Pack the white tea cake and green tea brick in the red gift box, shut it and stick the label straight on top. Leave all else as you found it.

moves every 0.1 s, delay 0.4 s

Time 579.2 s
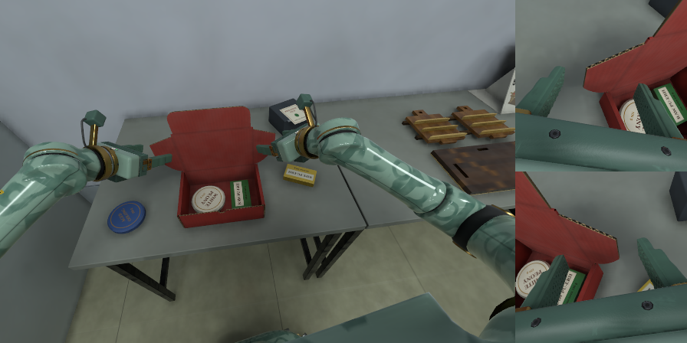C550 R509603359450559564579500561080e597591289 L434603349531559575592500462080e385584245 E485551

R491504486499503499500 L513503489498497501500e508510497
R495500481498508498500 L510499484497492501500
R497500482496513498500e478517490 L508500484496487501500
R493499483496515498500 L511499486496485501500
R490499483496515499500 L515498487496485500500
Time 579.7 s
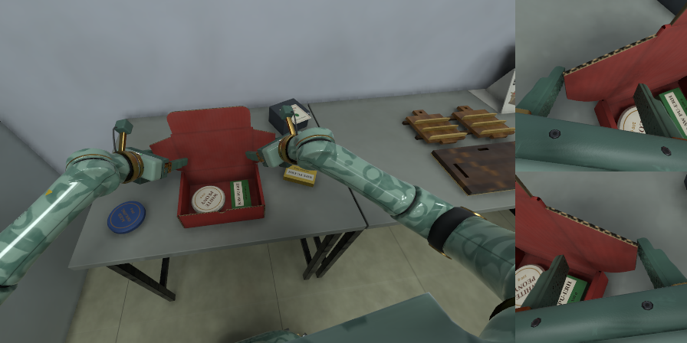C550 R501614362452561563580500560080e589595291 L441613354529560574593500463080e392589250 E485551

R485499484495513499500 L520499489496487499500
R487499489496511499465 L517499493496489500464
R496499495497506499500 L506499496496494500500
R506500498497502499460 L495499497497498500460
R509499501498500499468 L491499498498500500469
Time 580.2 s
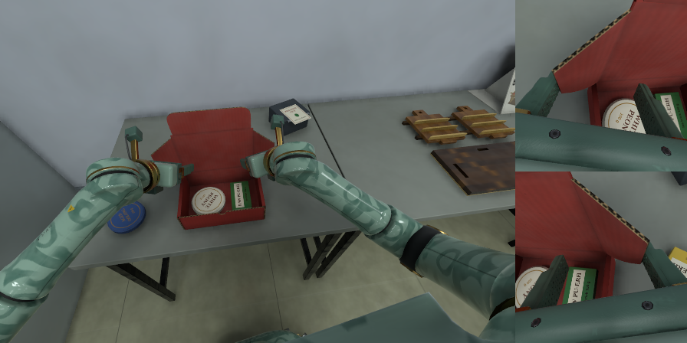C550 R499614353471567569592500538080e577603286 L445613346508566574599500489081e400596248 E485551

R507499501498500499500 L494499499498500500500
L497499499
L499500499499500500500
hold
R500499499500500500486 L500499500500500500486
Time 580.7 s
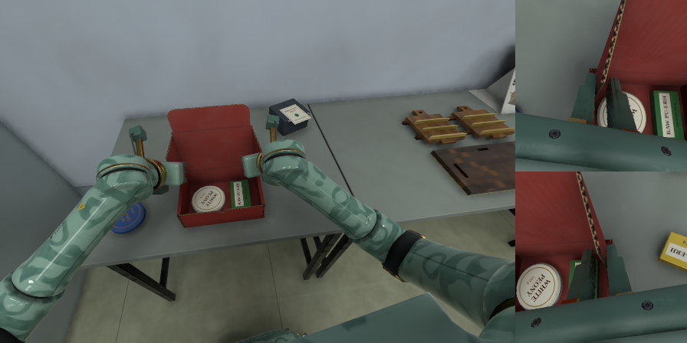C550 R499614352478570568595500531013e569606284 L446613345503570571600500497014e404598250 E485551

hold
R500499500500500500500
hold
R501499500
hold
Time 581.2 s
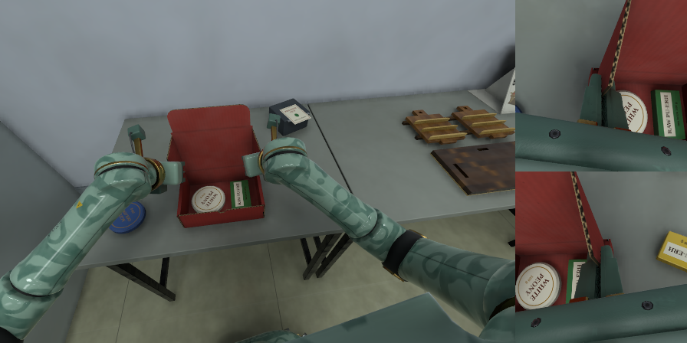C550 R500614352478571567595500531002e569606285 L445613345503571570600500497002e404597251 E485551

hold
R500502497504505501500 L501501497504495501500
R498504494509510501500 L503504495509491502500
R498506491512512502500 L504506492512489501500
R498507491514511503500 L504507492514489501500
R499509491516509503500 L504509492516492501500
R500511491517506503500 L503510491518495502500
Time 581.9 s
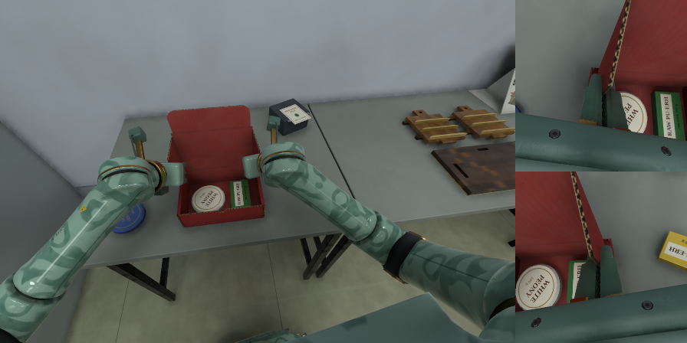C550 R499614351480568570596500527002e569606284 L445614344499568573600500501002e404598250 E485551

R501512491517503503500 L501512491518497502500
R502513492517501503500 L501512492518498502500
R502514493517501502500 L500513493517499503500
R502514494517501502500 L500514493517499503500
R502515495516501502500 L499514494516499502500
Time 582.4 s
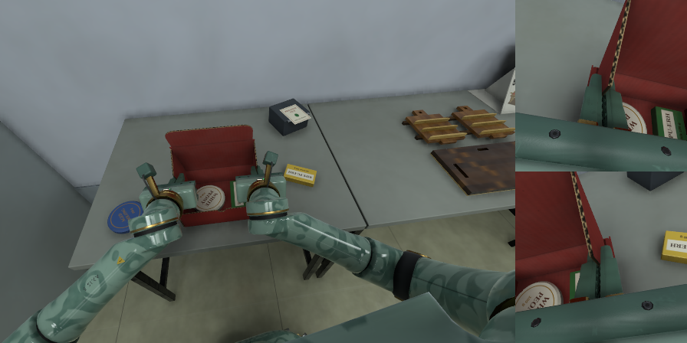C550 R498618347489543590599500512002e571610276 L447618340487543590599500515002e408606239 E485551

R502514496514501502500 L500514496514499502500
R501510497507501501500 L500509497507499501500
R501505498 L500505498
hold
hold
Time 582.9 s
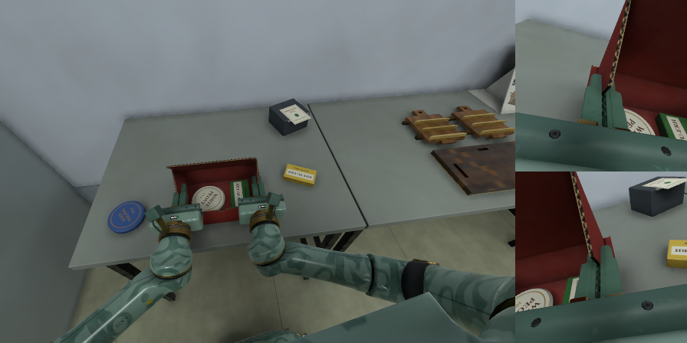C550 R499624344488509599599501512002e575611272 L448624337485508599599499515002e409609229 E485551

L500500500500500500500
hold
hold
hold
L500499500500500500512
hold
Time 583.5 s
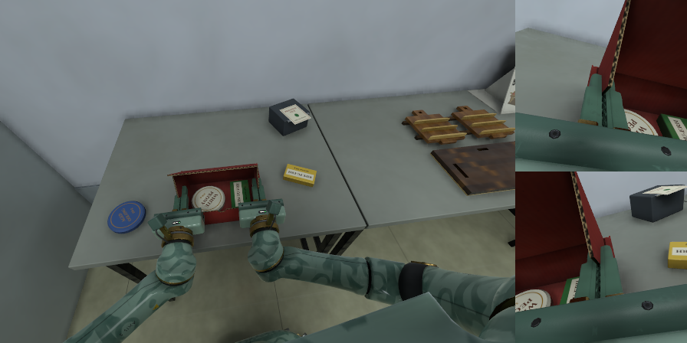C550 R499625343488504599599501512002e575611271 L448625337485503599599499515002e411610228 E485551

hold
L500500500
L501500492499499499500
L504498473498499499500
R501503499498500500500 L506496457
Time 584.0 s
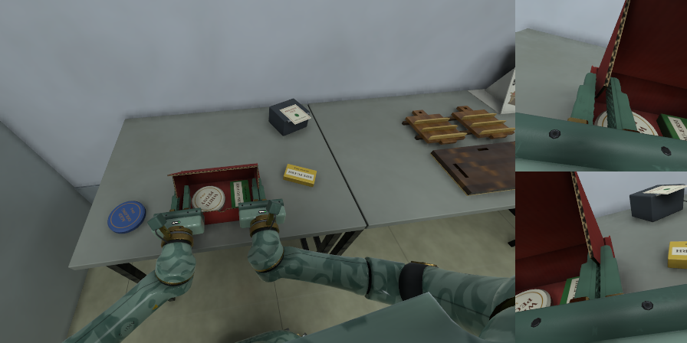C550 R499625343488504599599501512002e575611271 L448625337486503599599499514014e411610228 E485551

R502503499498499499500 L505493453499500499500
R502503499499498498500 L499491461498501495540
R502502499499498498500 L488490479495502490540
R502502499498499498500 L480490494493503486540
L476489500492503484529
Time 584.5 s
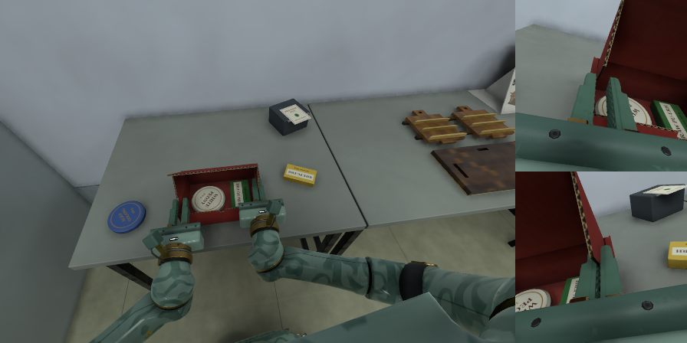C550 R499625344487504599599501513002e575611271 L450624324485506599599499515014e409610220 E485551

L476488500492503483500e468478498
L478488500492503483500
L479488501492503483500
R501502499499500500500 L481486504492502483500
L484485506492500484500
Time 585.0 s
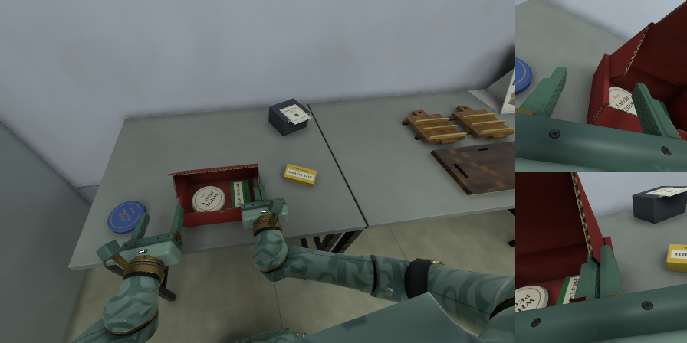C550 R499625343485504599599498515002e577610272 L441618316493520598597477512076e398604210 E485551

L488484509492498484500
L490482513491496484500
L494480517491495485500
L498479520492493485500
L502478523492491486500
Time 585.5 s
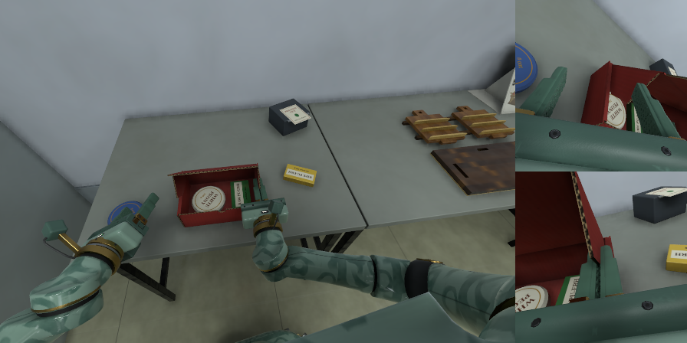C550 R499625343485504599599497515002e577610272 L431611318504535594585450515076e383592211 E485551

L505478524492490487500
L508477526492488488500
L511477527491487488500
L513477526491487488500
L516479523492488489500
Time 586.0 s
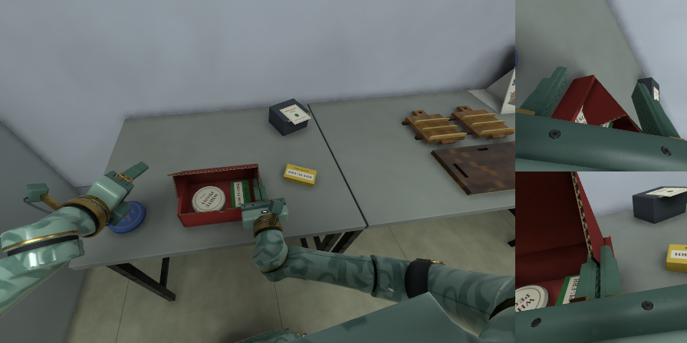C550 R499625343485504599599497515002e577610272 L429601327504547588567433532076e382589224 E485551

L521482518492488489500
L528484512492487489500
L535487505493486490500
L541490499493486490500
L547493493492487490500
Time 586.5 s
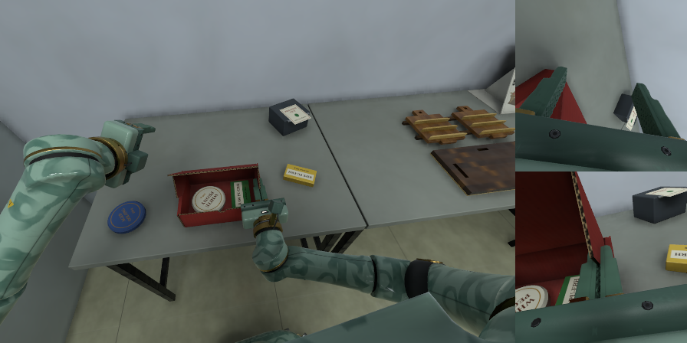C550 R499625343485504599599497515002e577610272 L437588342497561579538428558076e397593250 E485551

L551495489492487489500
L553496488492486489500
L545496490493488491500
L524498494
hold
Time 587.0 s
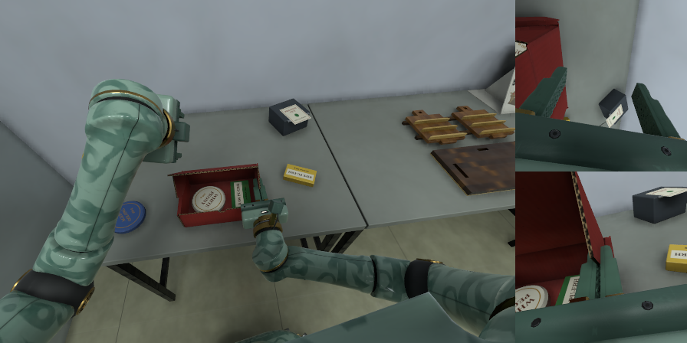C550 R499625343485504599599497515002e577610272 L458583342492574567507433574076e424593268 E485551

L499500499
hold
hold
hold
hold
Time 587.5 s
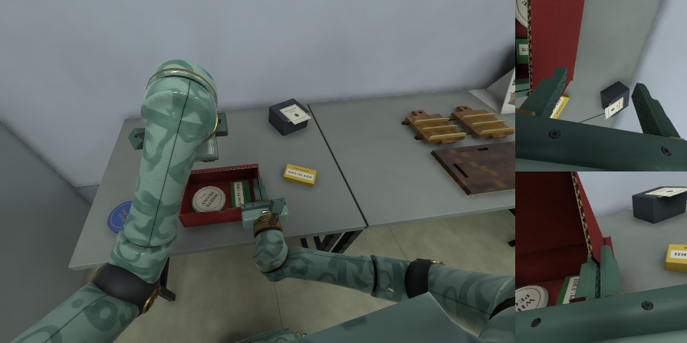C550 R500625343485504599599498515002e577610272 L473582339492579560490439579076e450594270 E485551

L499501501
hold
hold
hold
L504509490
L507518482501501499500
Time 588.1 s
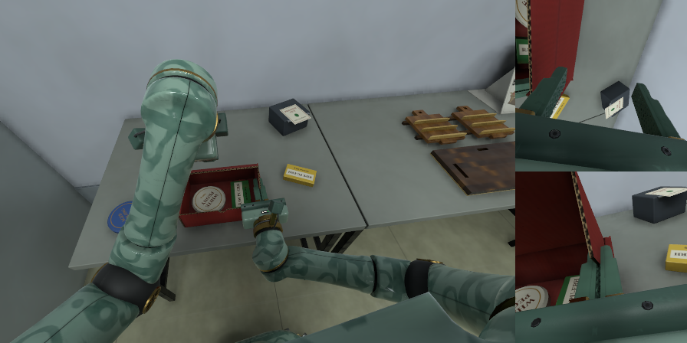C550 R499625343485504599599497515002e577610272 L473582339492579560490439579076e449594270 E485551

L505519483502501499500
L502518488502500500500
L502521493502500501500
L501523496
L500524501501500500500
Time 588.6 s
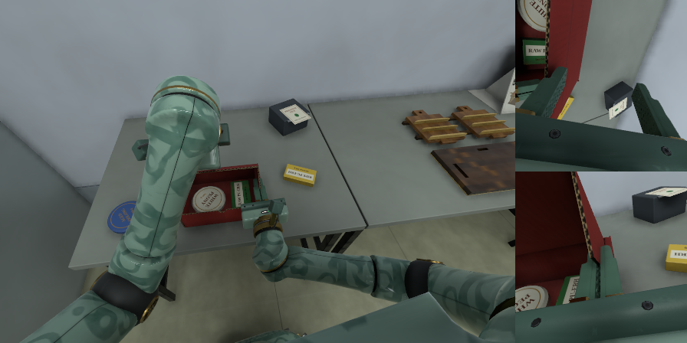C550 R499625343485504599599498515002e577610272 L474585336492579561490439579076e448597266 E485551

L499523504
L499521508
L498519511
L498515513501500500500
L498512513502500501477
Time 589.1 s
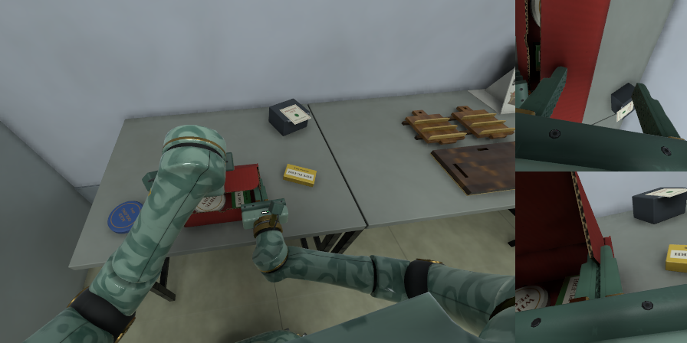C550 R500626343485503599599498515002e577610272 L475596331492577564490436576076e438602261 E485551

L499512508504500501500
L499511504505500501472
L499509502505500501500
L499506502505500500500
L499503502
